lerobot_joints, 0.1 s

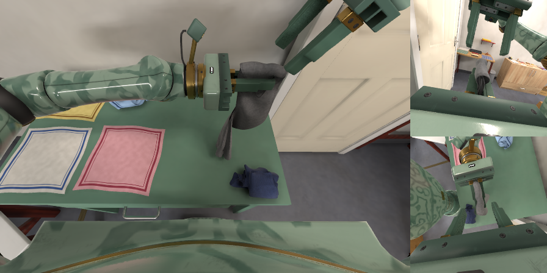R joints 129 53 -90 118 -81 92 -49, 394 -133 1157, 1 45 -89, 100 -2 0, 58. L joints 83 31 -85 118 131 -7 128, 398 -118 1095, -1 -100 1, -100 1 1, 7. Torso joints 285. Base. Head 0 60. Camera 154 0 1303, 50 0 -87, 0 -100 0
{"right_j1.pos": 129.2, "right_j2.pos": 53.4, "right_j3.pos": -89.8, "right_j4.pos": 117.8, "right_j5.pos": -80.6, "right_j6.pos": 92.5, "right_j7.pos": -49.0, "right_grip.pos": 53, "left_j1.pos": 82.6, "left_j2.pos": 30.5, "left_j3.pos": -84.7, "left_j4.pos": 117.7, "left_j5.pos": 131.4, "left_j6.pos": -6.7, "left_j7.pos": 128.3, "left_grip.pos": 6, "t1.pos": 285.1, "forward.pos": 0.0, "left.pos": 0.0, "turn_left.pos": 0.0, "pan.pos": 0.1, "tilt.pos": 60.0}

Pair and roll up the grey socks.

{"right_j1.pos": 127.0, "right_j2.pos": 59.7, "right_j3.pos": -89.6, "right_j4.pos": 119.8, "right_j5.pos": -80.0, "right_j6.pos": 91.4, "right_j7.pos": -52.4, "right_grip.pos": 56, "left_j1.pos": 82.6, "left_j2.pos": 30.5, "left_j3.pos": -84.8, "left_j4.pos": 117.7, "left_j5.pos": 131.4, "left_j6.pos": -6.6, "left_j7.pos": 128.3, "left_grip.pos": 0, "t1.pos": 285.1, "forward.pos": 0.1, "left.pos": 0.0, "turn_left.pos": 0.0, "pan.pos": 0.1, "tilt.pos": 60.0}
